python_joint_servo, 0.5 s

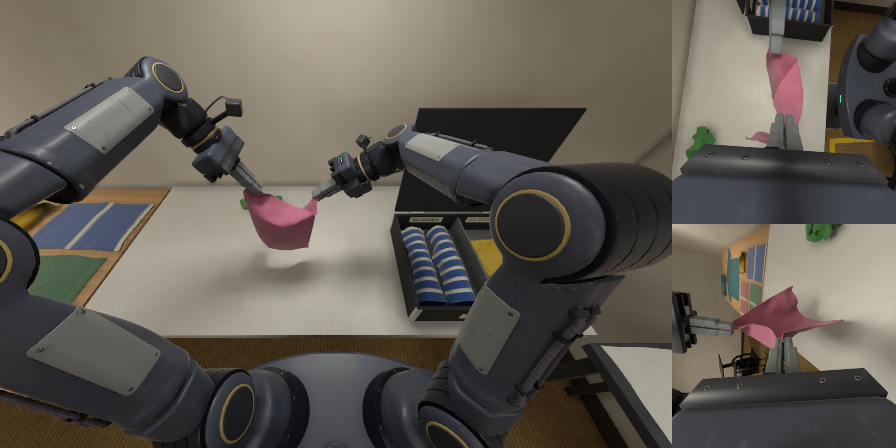R joints -42 28 -34 88 54 70 -24, 469 45 317, 0 82 -57, 26 -55 -79, 2. L joints -2 12 4 76 7 91 -83, 444 183 362, 0 -47 -88, -100 -1 0, 2. Torso joints 495. Base. Head 0 49. Camera 51 1 686, 66 0 -75, 0 -100 0
right.servo_j([-0.736, 0.493, -0.592, 1.537, 0.940, 1.219, -0.413])
right.gripper.move(0.002)
left.servo_j([-0.040, 0.213, 0.063, 1.319, 0.125, 1.594, -1.457])
left.gripper.move(0.002)
torso.move(0.495)
base.move(0.000, 0.000, 0.000)
head.move(0.001, 0.851)

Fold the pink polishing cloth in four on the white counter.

right.servo_j([-0.736, 0.493, -0.593, 1.537, 0.940, 1.219, -0.411])
right.gripper.move(0.000)
left.gripper.move(0.000)
head.move(-0.002, 0.850)
